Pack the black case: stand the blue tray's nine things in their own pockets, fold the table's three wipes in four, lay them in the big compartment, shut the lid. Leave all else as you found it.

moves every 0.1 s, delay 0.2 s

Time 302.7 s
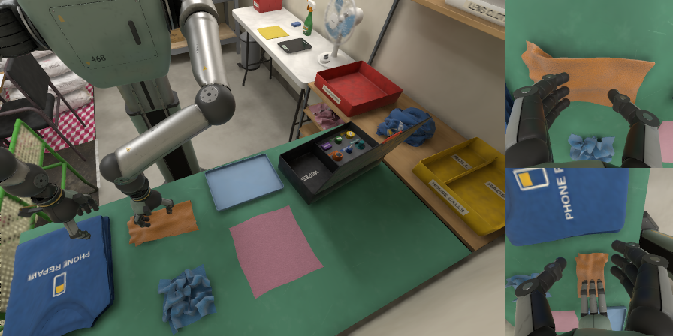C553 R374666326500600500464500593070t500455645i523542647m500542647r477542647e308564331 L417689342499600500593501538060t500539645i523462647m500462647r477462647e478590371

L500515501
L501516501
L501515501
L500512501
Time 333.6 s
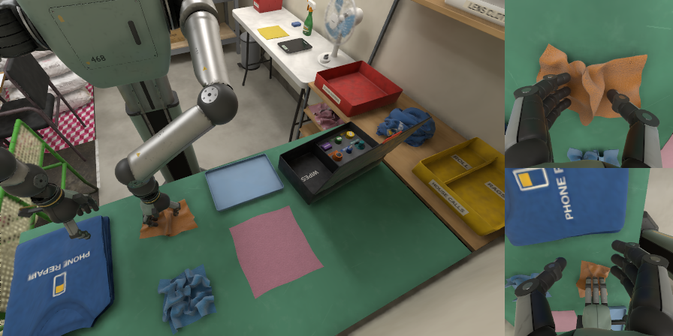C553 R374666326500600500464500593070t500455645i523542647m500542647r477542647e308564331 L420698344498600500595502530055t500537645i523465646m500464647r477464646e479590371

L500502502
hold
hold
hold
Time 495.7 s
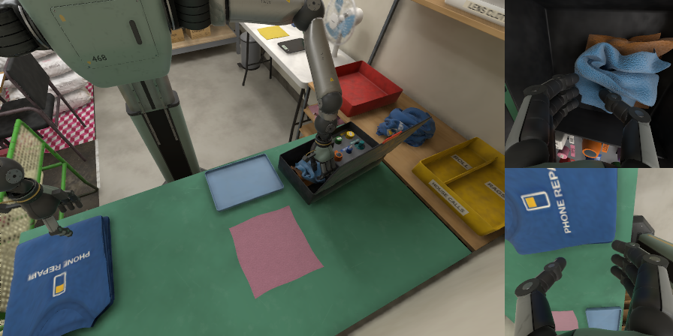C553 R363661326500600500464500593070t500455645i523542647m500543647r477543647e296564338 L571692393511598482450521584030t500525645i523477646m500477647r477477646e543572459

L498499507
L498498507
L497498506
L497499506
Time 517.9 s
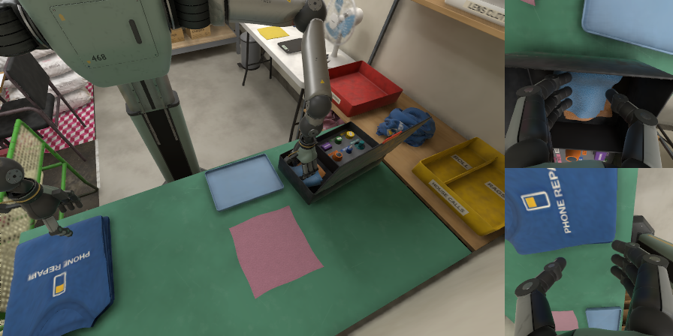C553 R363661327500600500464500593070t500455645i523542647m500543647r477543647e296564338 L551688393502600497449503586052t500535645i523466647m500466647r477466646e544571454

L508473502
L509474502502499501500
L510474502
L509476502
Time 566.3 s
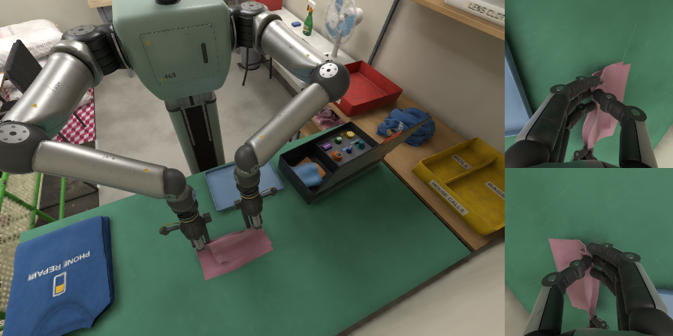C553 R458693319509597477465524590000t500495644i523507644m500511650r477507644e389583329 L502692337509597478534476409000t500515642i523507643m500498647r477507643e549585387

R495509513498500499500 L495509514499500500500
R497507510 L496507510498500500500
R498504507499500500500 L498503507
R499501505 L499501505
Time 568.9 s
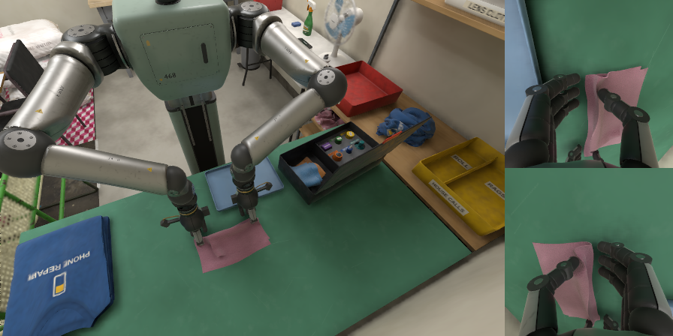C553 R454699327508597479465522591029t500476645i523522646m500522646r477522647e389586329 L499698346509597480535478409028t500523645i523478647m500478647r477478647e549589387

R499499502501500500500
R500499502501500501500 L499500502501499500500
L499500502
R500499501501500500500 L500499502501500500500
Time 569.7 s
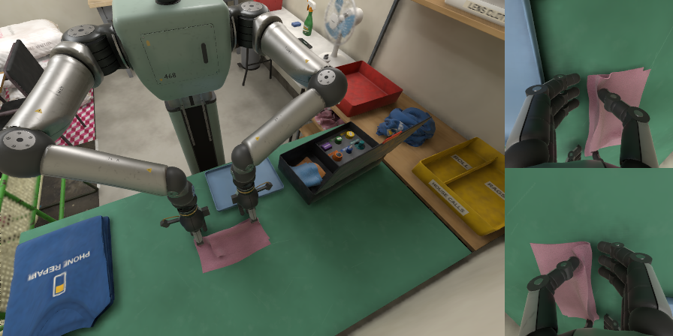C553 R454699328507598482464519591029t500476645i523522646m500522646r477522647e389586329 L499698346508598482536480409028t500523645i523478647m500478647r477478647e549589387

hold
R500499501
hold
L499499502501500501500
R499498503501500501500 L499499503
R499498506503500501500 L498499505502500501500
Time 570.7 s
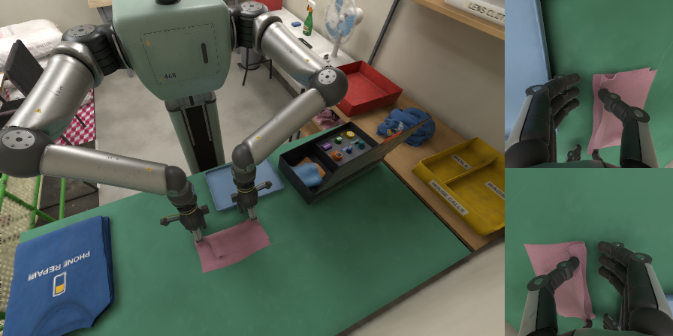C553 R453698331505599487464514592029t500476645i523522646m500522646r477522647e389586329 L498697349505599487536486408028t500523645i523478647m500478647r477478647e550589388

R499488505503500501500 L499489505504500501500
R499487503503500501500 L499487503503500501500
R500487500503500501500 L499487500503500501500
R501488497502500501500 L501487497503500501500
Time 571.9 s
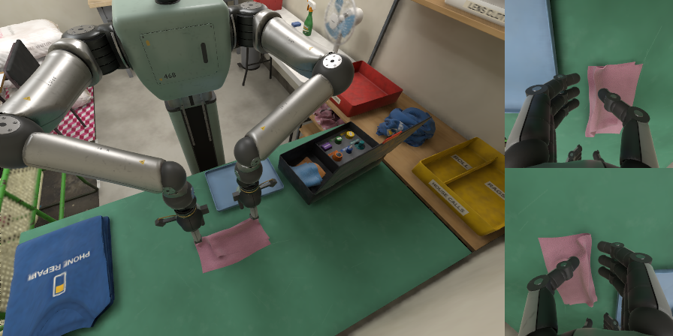C553 R455685326501600498464503593029t500476645i523522646m500522646r477522647e390578329 L499684345500600497536497407028t500523645i523478647m500478647r477478647e550580387

R502491492501500501500 L502490492e498496498
R503491493501500501500 L503490492501500501500e498494498
R503494496 L502494495
R502496497501500500500 L501496497
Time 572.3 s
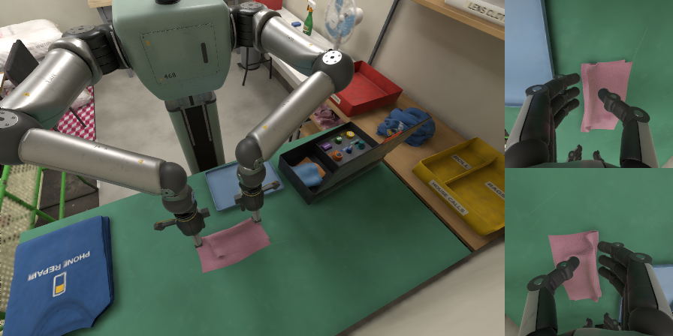C553 R456681322500600499464501593029t500476645i523522646m500522646r477522647e391576329 L501680341500600500536500407028t500523645i523478647m500478647r477478647e549578387

R500498499
hold
hold
Rt500498500i500502500m500502500r500503500 L501499501500498500500t500502500i500499500m500499500r500499500
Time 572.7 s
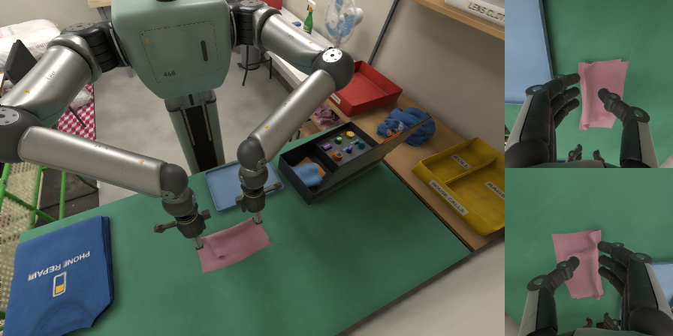C553 R457680321500600500464499593029t500476645i523522646m500522646r477522647e392574329 L501679339499600500536501407028t500523645i523478647m500478647r477478647e549577386

R500500502t500495500i500506500m500505500r500506500 L501499501500496500500t500505500i500495500m500495500r500495500
R501502502t500491500i500509500m500509500r500509500 L501499500500495500500t500508500i500492500m500492500r500492500
R501502502501500501500t500489500i500511500m500511500r500511500 L501499500500494499500t500511500i500489500m500489500r500489500
R501502502t500488500i500512500m500512500r500512500 L501499500500494499500t500512500i500488500m500488500r500488500
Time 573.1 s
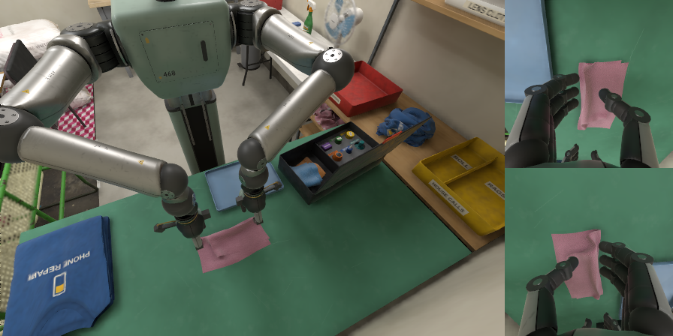C553 R457680321500600500464499593034t500474645i523525647m500525646r477525647e392574329 L502679339499600501539501408032t500526645i523476647m500476647r477476647e549577387

R501502502501500500500t500487500i500512500m500512500r500512500 L500499499500494500500t500510500
R501501502501500500500t500487500i500512500m500512500r500512500 L500499500500494500500i500494500m500494500r500494500
R501501502501500500500t500487500i500512500m500512500r500512500 L501499500500493500500
R501502502501500500500t500487500i500512500m500512500r500512500 L501499500500493500500
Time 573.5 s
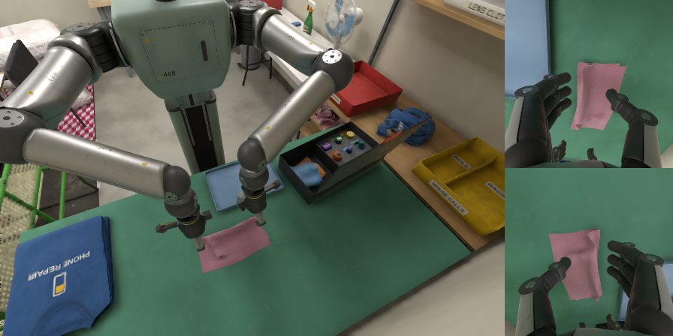C553 R458681322499600502464498593060t500461645i523538647m500538647r477538647e394575329 L502679339500600501548501412056t500537645i523464647m500464647r477464647e549578386

R501502502 L501499500500494500500
R501501502501500501500 L501499500499494500500
R501501502 L501499500499493500500
R501502502501500500500 L501499500500493500500e499499498
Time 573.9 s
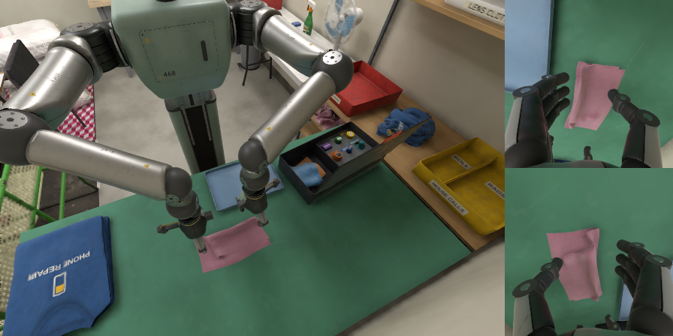C553 R458682322498600503464496593085t500448645i523551647m500551647r477551647e394576329 L503679338500600501556501417059t500539645i523462647m500462647r477462647e549578386

R501502502501500500500 L501498500500494500500
R500502501501500500500 L501498500500494499500e497493497
R500502502501500500500 L501499500500494499500
R501502502 L501499499500494500500
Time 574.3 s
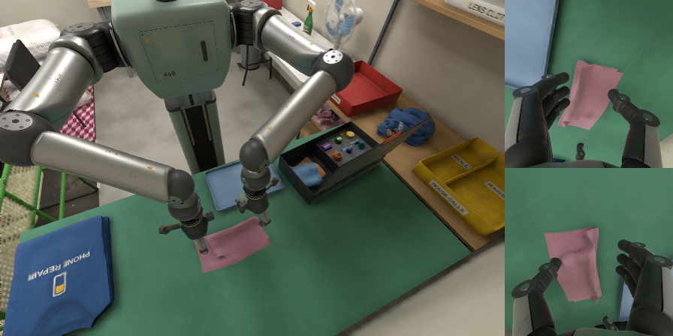C553 R459683322498600505464494593088t500447645i523551647m500552647r477552647e396577329 L503678338499600500564500423059t500539645i523462647m500462647r477462647e549578387

R501502502501500501500 L501499500500493500500
R501501501 L501499500500493500500
R501501501501500500500 L501499500500494500500
R500502502 L501498500500494500500
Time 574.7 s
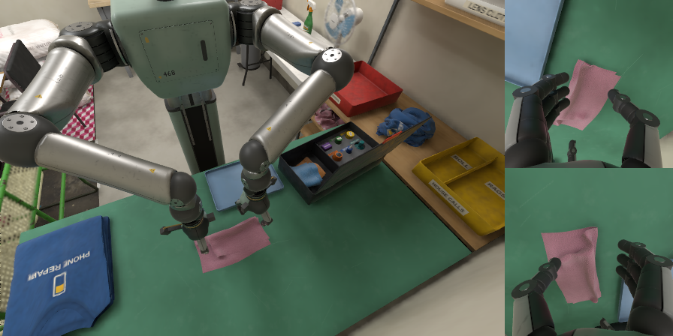C553 R459685323497600507464492593088t500447645i523551647m500552647r477552647e397578329 L504678337500600500572500430059t500539645i523462647m500462647r477462647e549577386

R500502502 L501498500500493500500
R500502501 L501499500500494500500
R500502501 L501500500499494500500
R501502502e503502500 L501499500499493499500e497499498
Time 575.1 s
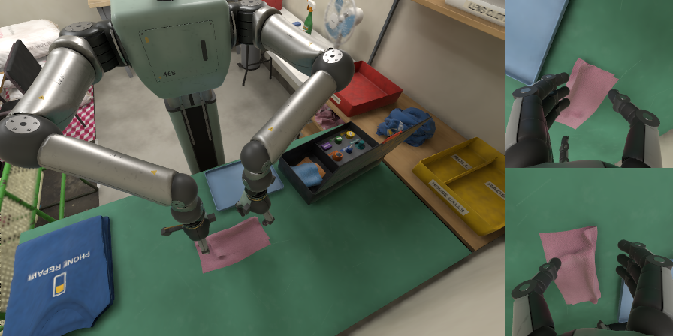C553 R459686323497600508464492593088t500447645i523551647m500552647r477552647e398578329 L504678337500600501578501438059t500539645i523462647m500462647r477462647e549577386

R501502502 L501499500500493499500
R500502502 L500498500500494500500
R500502501 L500498499500494500500
R500502501 L501499500500494500500
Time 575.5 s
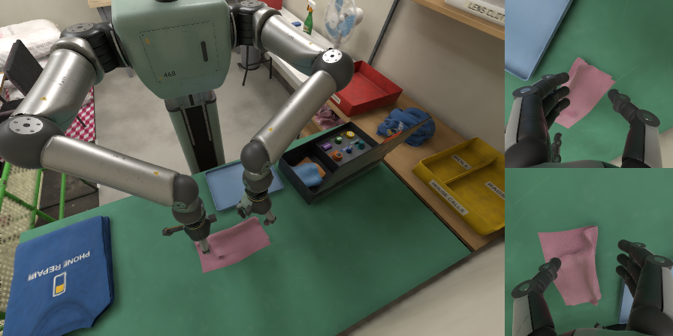C553 R460687323497600508464492593088t500447645i523551647m500552647r477552647e398579329 L505678336500600500584500446059t500539645i523462647m500462647r477462647e549577386

R500502502 L501500500500493500500e497496498
R500502502 L501500500500493500500
R500502501 L501498499500494500500e497495498
R500502501 L501499500500494500500
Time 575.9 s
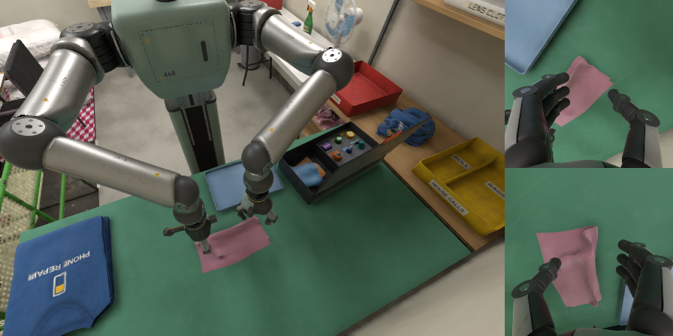C553 R460688324497600508464492593088t500447645i523551647m500552647r477552647e399580329 L505678336500600500589500455059t500539645i523462647m500462647r477462647e549577386

R500502501 L501499499500494500500
R500502501 L500499500500493500500
R500502501 L500499500500493500500
R500502502 L501500500500494500500
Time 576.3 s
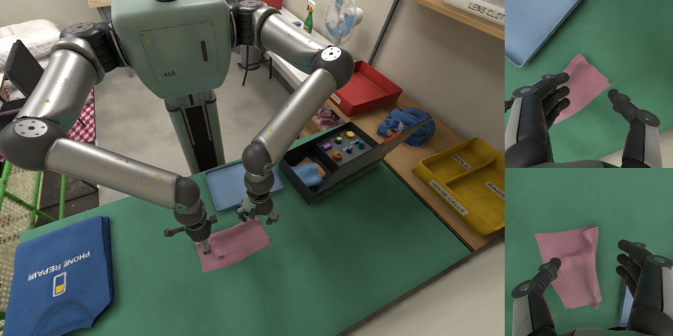C553 R460690324497600508464492593088t500447645i523551647m500552647r477552647e399581329 L506678335500600501593500463059t500539645i523462647m500462647r477462647e548576386

R500502502 L501500500499494500500
R500502501 L501499500499494500500
R500502501 L500499500500494500500
R500502501 L500499499500493500500
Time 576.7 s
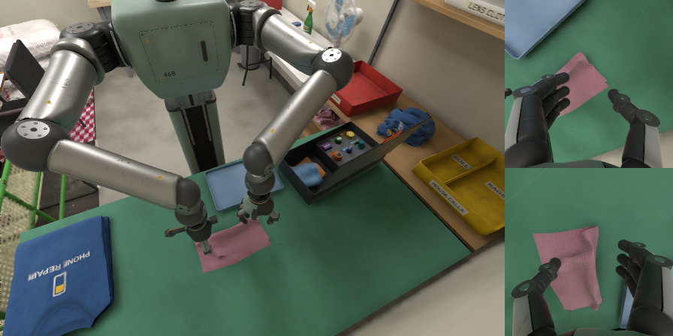C553 R460691324497600508464492593088t500447645i523551647m500552647r477552647e399582329 L506678334500600500597500474059t500539645i523462647m500462647r477462647e549577386

R500502501 L500499499500493500500
R500502501 L501499500500494500500
R500502502 L501499500500494500500
R500502502 L501499500500494500500
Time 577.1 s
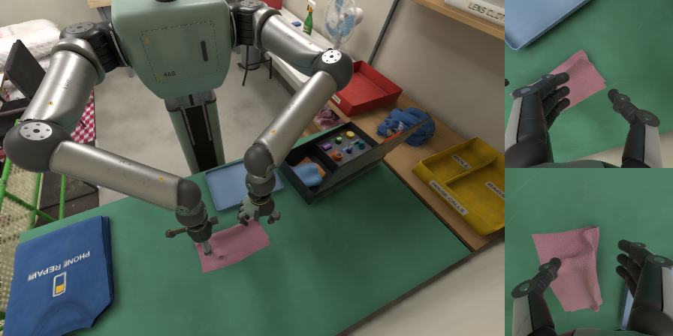C553 R460692324497600508464492593088t500447645i523551647m500552647r477552647e400582330 L507678334500600500598500483059t500539645i523462647m500462647r477462647e548577386

R500502501 L500499500500494500500
R500502501 L500499500500493500500
R500502501 L500499500500493500500
R499502501 L500499500500494499500e495497497
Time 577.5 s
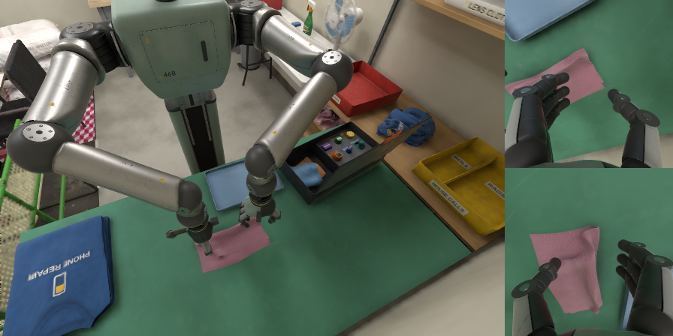C553 R461693324497600508464492593088t500447645i523551647m500552647r477552647e400583330 L507678333500600500600500492059t500539645i523462647m500462647r477462647e549578386

R499502501 L501499499500494499500
R500502501e503502501 L501499499500493500500e497495498
R500503501e504505500 L501500500500493500500
R500502501 L501499500499494500500
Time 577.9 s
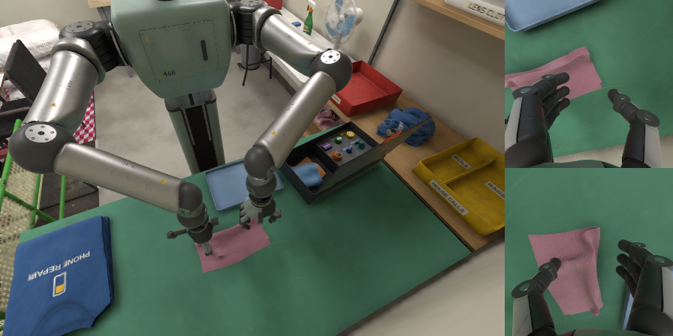C553 R460695324497600508464492593088t500447645i523551647m500552647r477552647e401584330 L507678332500600501600500502059t500539645i523462647m500462647r477462647e548577386

R500502502 L501499500499494500500
R500502502 L501499500500494500500
R499502501 L500499499500494500500
R499502500 L500499499500493500500
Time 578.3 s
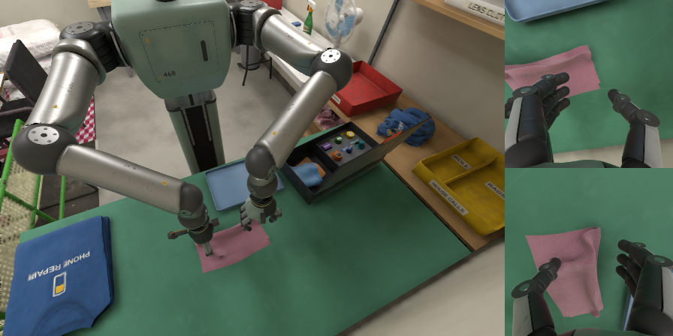C553 R461696324497600508464492593088t500447645i523551647m500552647r477552647e401585330 L508678332500600500599500513059t500539645i523462647m500462647r477462647e548577386

R500502501 L501499500500493500500e498498498
R500502501 L501499500500494500500
R500502501 L500499500500494500500
R500502501 L500500500500494500500
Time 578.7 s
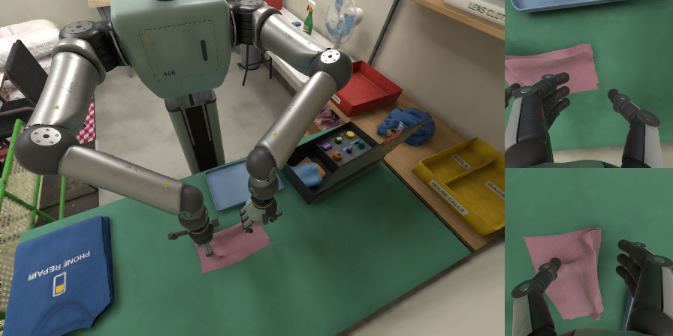C553 R461697324497600508464492593088t500447645i523551647m500552647r477552647e401585330 L508678331500600501598500522059t500539645i523462647m500462647r477462647e548577385

R500502501 L501499499500494500500
R499502501 L501499500500494500500
R499501501 L500499501500494500500
L500499501500496500500
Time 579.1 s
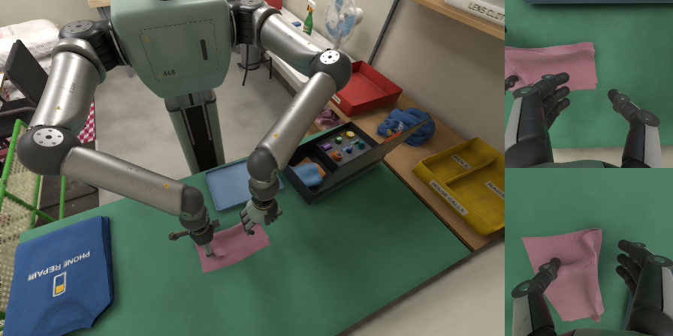C553 R461699324497600508464492593088t500447645i523551647m500552647r477552647e402586330 L509678331500600501595500531059t500539645i523462647m500462647r477462647e547577385

R500500501 L500499500499498500500
hold
L500500501500499500500
hold
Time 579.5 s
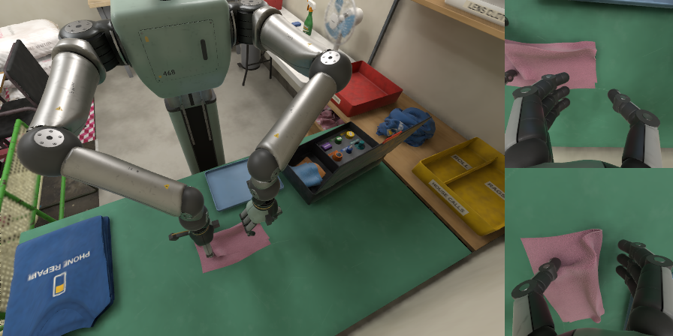C553 R461699324497600508464492593088t500447645i523551647m500552647r477552647e402587330 L509678330500600500593500536059t500539645i523462647m500462647r477462647e548578385

hold
R499500501
R500501501
R501501502
R501501502
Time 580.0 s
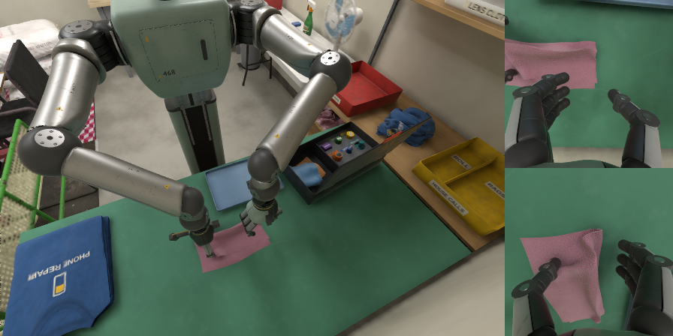C553 R461700324497600508464492593088t500447645i523551647m500552647r477552647e402587330 L509678330500600500593500537059t500539645i523462647m500462647r477462647e548578385

hold
R500500501
hold
hold
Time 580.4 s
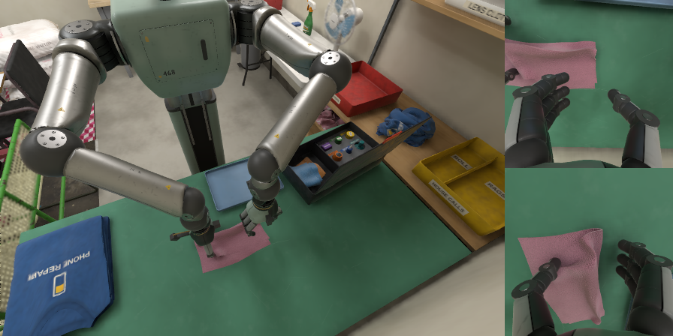C553 R461700324497600508464492593088t500447645i523551647m500552647r477552647e402587330 L509678330500600500593500537059t500539645i523462647m500462647r477462647e548578385

hold
R498500500
R496500499
R494500499
R493500499
R494500499
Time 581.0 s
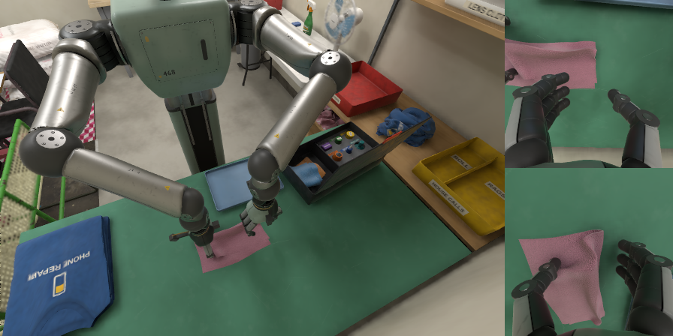C553 R460700324497600508464492593088t500447645i523551647m500552647r477552647e402587330 L509678330500600500593500537059t500539645i523462647m500462647r477462647e548578385

R495500498
R494500498
R494500498
R494500499
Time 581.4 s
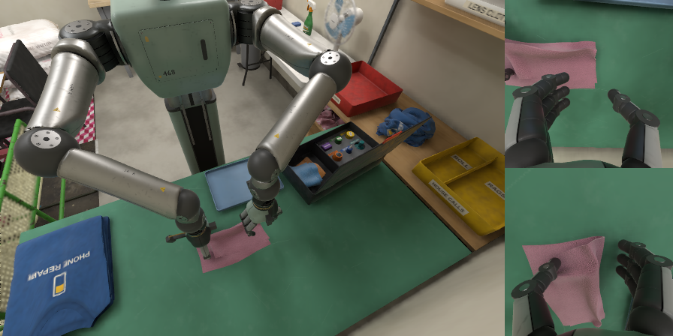C553 R458700323497600507464492593088t500446645i523551647m500552647r477552647e400587330 L509678330500600500593500537059t500539645i523462647m500462647r477462647e548578385

R494500499
R494500499
R495500499
R495500499
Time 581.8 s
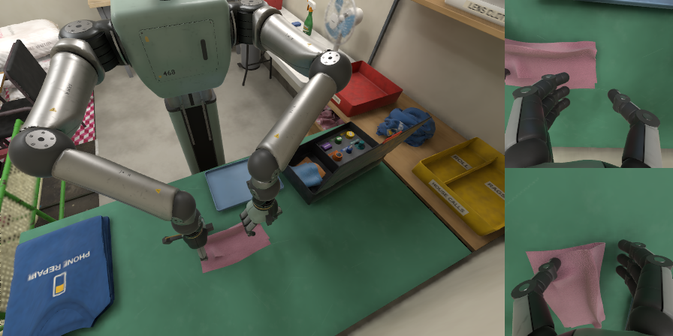C553 R455700322497600507464492593088t500446645i523551647m500552647r477552647e397587330 L509678330500600500593500537059t500539645i523462647m500462647r477462647e548578385

R494500499
R494500498
R494500498
hold
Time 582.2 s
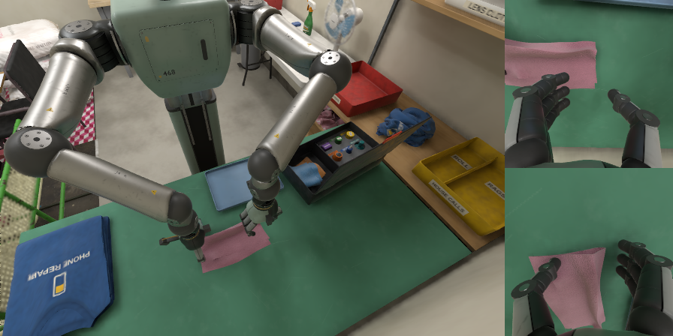C553 R453700320497600507464492593088t500446645i523551647m500552647r477552647e396587330 L509678330500600500593500537059t500539645i523462647m500462647r477462647e548578385

hold
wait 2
Lt500504501i500494501m500497501r500494501
Lt500512503i500476501m500487502r500477501
Rt500499500 Lt500526503i500456495m500475502r500456495
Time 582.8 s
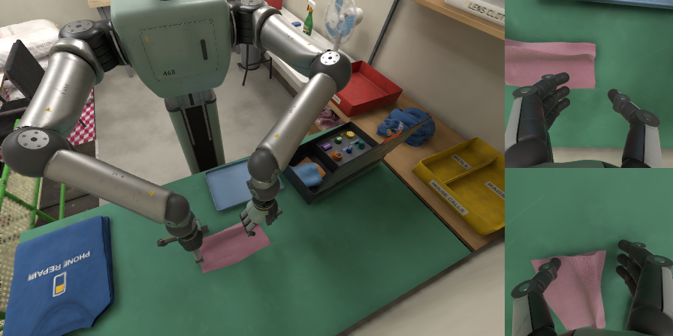C553 R453700320497600507464492593088t500446645i523551647m500552647r477552647e395586329 L509678330500600500593500537059t500539645i523462647m500462647r477462647e548578385

Lt500530500i500449487m500470499r500448486
Lt500525498i500459483m500475498
Lt500515497m500486497r500479488
Lt500509497i500487491r500490493
